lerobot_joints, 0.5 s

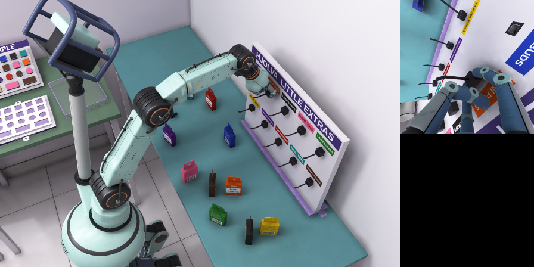R joints -7 18 60 -5 63 10, 638 58 1166, 49 0 -87, 87 -4 49, 31, tips 0 28 103, 18 9 147, -19 10 147. Torso joints 185. Base. Camera -35 -839 2231, 26 59 -76, 91 -42 -2
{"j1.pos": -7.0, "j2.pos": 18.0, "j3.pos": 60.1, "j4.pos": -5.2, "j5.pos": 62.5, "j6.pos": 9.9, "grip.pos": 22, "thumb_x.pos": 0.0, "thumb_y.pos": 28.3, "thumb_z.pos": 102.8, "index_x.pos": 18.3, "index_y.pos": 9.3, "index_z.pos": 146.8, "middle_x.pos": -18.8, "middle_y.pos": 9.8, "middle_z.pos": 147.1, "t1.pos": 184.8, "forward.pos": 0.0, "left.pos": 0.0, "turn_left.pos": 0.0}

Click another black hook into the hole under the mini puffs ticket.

{"j1.pos": -7.4, "j2.pos": 12.6, "j3.pos": 72.2, "j4.pos": -7.7, "j5.pos": 47.4, "j6.pos": 12.3, "grip.pos": 11, "thumb_x.pos": 0.0, "thumb_y.pos": 28.4, "thumb_z.pos": 102.7, "index_x.pos": 9.9, "index_y.pos": 11.8, "index_z.pos": 145.7, "middle_x.pos": -6.6, "middle_y.pos": 9.8, "middle_z.pos": 144.0, "t1.pos": 184.8, "forward.pos": 0.0, "left.pos": 0.0, "turn_left.pos": 0.0}
